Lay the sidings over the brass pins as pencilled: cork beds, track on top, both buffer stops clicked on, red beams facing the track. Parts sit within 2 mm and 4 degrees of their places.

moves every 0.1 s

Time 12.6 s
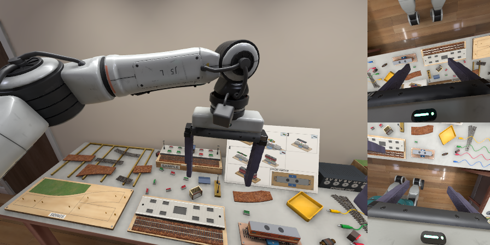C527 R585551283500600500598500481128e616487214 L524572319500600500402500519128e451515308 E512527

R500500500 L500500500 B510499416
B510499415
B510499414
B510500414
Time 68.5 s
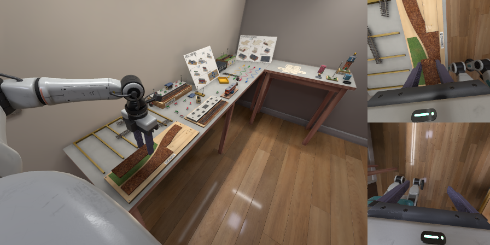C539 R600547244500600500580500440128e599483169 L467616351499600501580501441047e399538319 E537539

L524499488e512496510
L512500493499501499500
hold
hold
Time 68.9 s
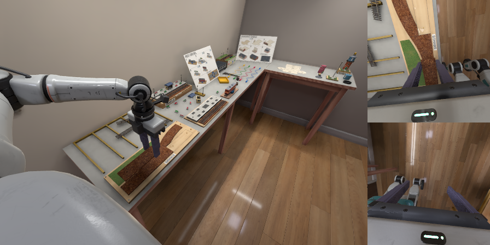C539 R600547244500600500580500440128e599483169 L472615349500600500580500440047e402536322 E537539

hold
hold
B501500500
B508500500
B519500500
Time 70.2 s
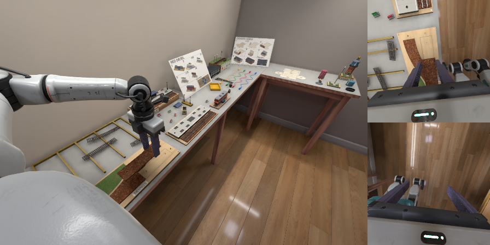C539 R600547244500600500580500440128e599483169 L471615349500600500580500440047e402536321 E537539

B542500500
B530500500
B517500501
hold
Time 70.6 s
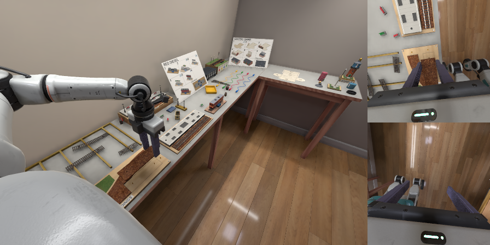C539 R600547244500600500580500440128e599483169 L471615349500600500580500440047e402536321 E537539

hold
hold
hold
hold
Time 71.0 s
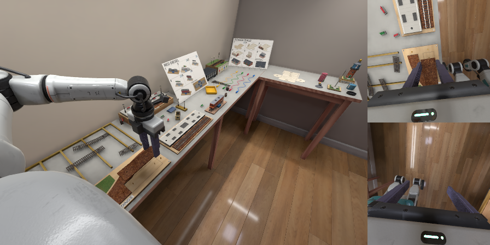C539 R600547244500600500580500440128e599483169 L471615349500600500580500440047e402536322 E537539

hold
hold
L501508501
L502517501
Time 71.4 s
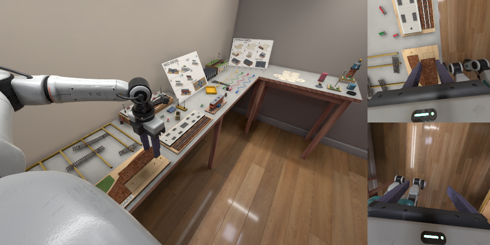C539 R600547244500600500580500440128e599483169 L472618349500600500580500440047e403536322 E537539

L502527502
L502533502501501500500
L502528501
L501519500
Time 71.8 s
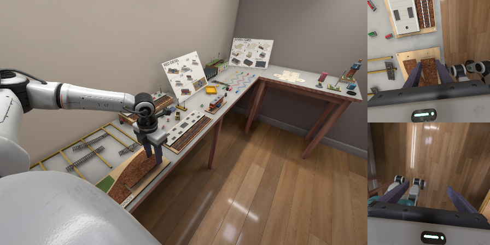C539 R600547244500600500580500440128e599483169 L473630350500600501579501439047e406538324 E537539

L500510500
hold
hold
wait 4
L500499500
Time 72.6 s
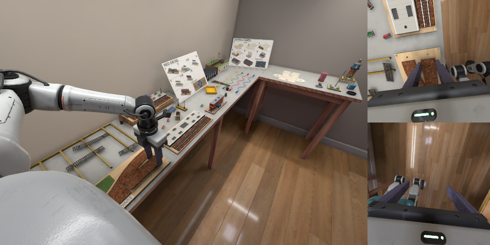C539 R600547244500600500580500440128e599483169 L473631350500600501579501439047e406539325 E537539

hold
hold
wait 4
L500502499499500500500
L500504498498500500500
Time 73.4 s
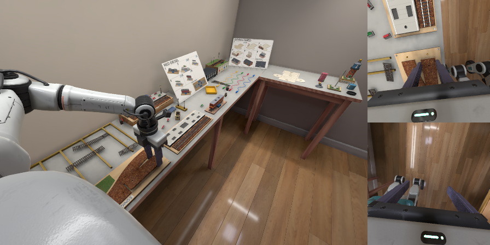C539 R600547244500600500580500440128e599483169 L473631350500600500579500439047e406539325 E537539

L499505499
L500505500
L500505500
L500505500
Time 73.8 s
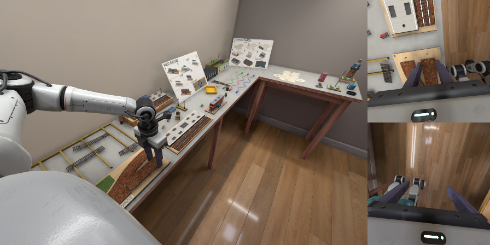C539 R600547244500600500580500440128e599483169 L473634349500600499579500439047e407539325 E537539

L500505500
L500504500
hold
L500502500
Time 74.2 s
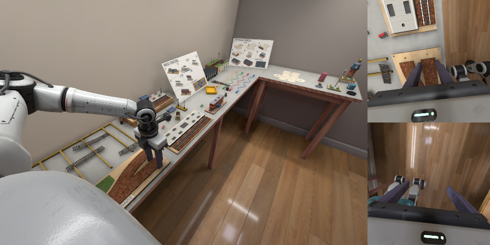C539 R600547244500600500580500440128e599483169 L473635349500600499579500439047e407540326 E537539

hold
hold
hold
L500501500500500500510
L500501500500500500506
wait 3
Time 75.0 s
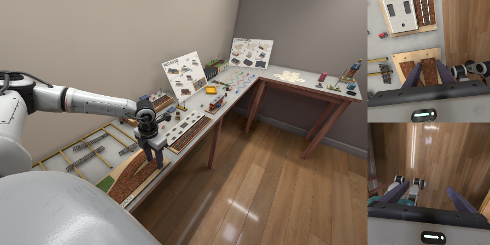C539 R600547244500600500580500440128e599483169 L473635349500600500579500439053e407540325 E537539

L500501500
hold
hold
L500493500
L499484500499499500500
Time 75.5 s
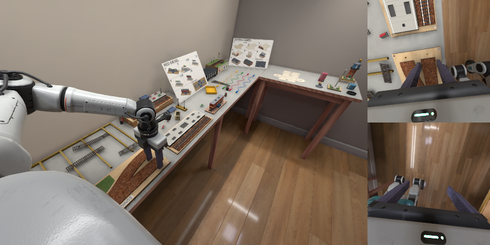C539 R600547244500600500580500440128e599483169 L472633349500600499580500439053e407539325 E537539

L494476503500494499500
L488474506500486500500
L479482511500476500500
L471493515500467500500
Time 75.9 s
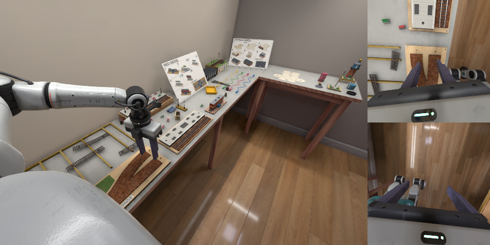C539 R600547244500600500580500440128e599483169 L465624353501600500593499463053e401539321 E537539

L467499516499463500500
L466500516499463501500
L467500516500463501500
L467500516500462501500
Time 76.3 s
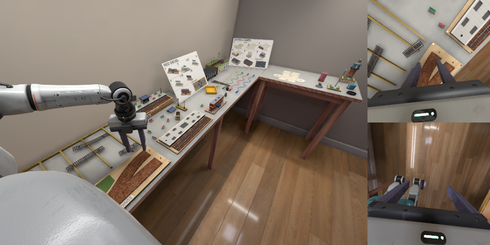C539 R600547244500600500580500440128e599483169 L451624360501600499598500520053e395539314 E537539

L466501517500462501500
L466501517500463501500
L467500517501463500500
L467500516501462500500
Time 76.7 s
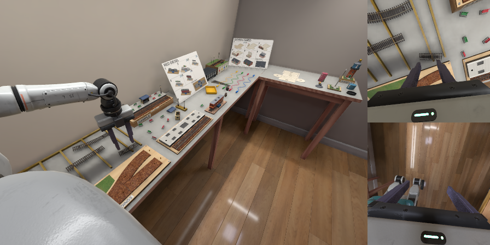C539 R600547244500600500580500440128e599483169 L436624367501600500571500570053e391540310 E537539

L467500516500462501500
L467500517500463501500
L467500517500463501500
L467501516500462501500
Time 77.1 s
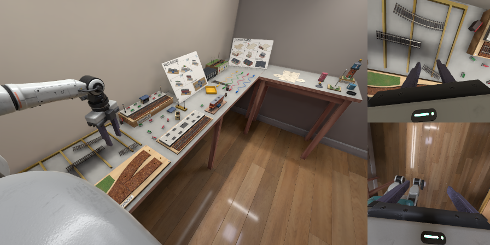C539 R600547244500600500580500440128e599483169 L421624374501600499521501598053e390540308 E537539

L467501516500462501500
L467500517500463500500
L467500517500463500500
L467500516500463501500
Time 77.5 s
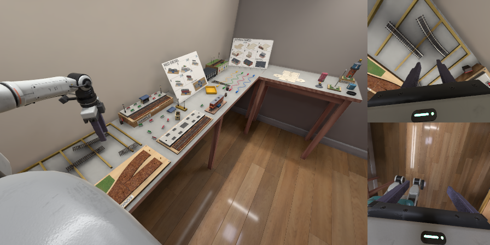C539 R600547244500600500580500440128e599483169 L407625381501600499465501594053e391539310 E537539

L469500516500465501500
L472500514501468501500
L478500511501476501500
L486500507500484501500
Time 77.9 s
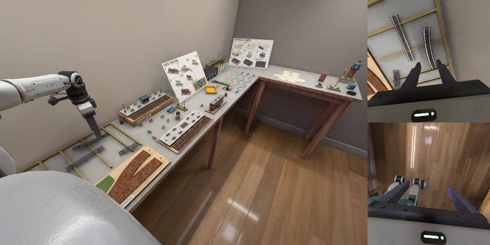C539 R600547244500600500580500440128e599483169 L396624387501600499429501570053e394540313 E537539

L494500504500492501500
L498500501
hold
hold
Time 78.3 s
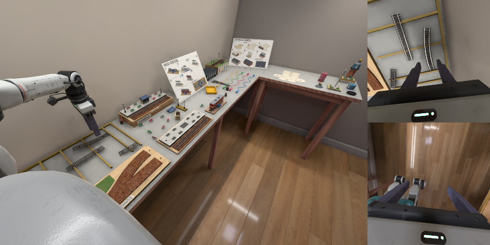C539 R600547244500600500580500440128e599483169 L395624387500600499426500567053e395540314 E537539

hold
L495501495498500501485
L489502490496500503500
L488509488496500504500
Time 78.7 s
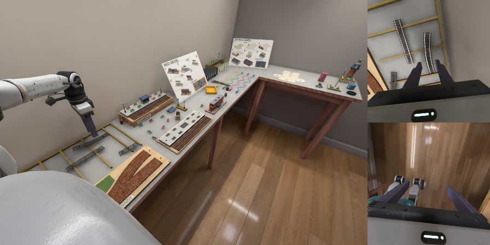C539 R600547244500600500580500440128e599483169 L392625384497600496426501567039e395540314 E537539

L490516491497501503500
L495519495
L498518498499500501500
L499510500
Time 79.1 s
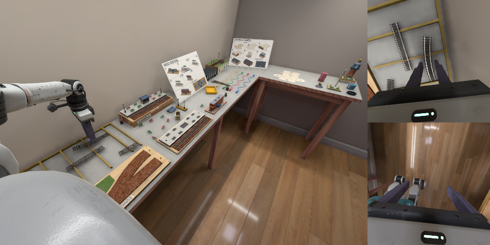C539 R600547244500600500580500440128e599483169 L390633382495600493426501568038e396541315 E537539

L500503500
hold
L500500500
hold
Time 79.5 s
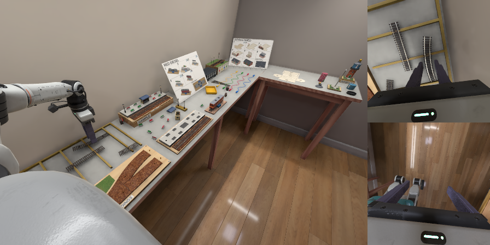C539 R600547244500600500580500440128e599483169 L390633383495600494426500568038e396541316 E537539

hold
hold
L500504500
L500508500500499500500
L500508500
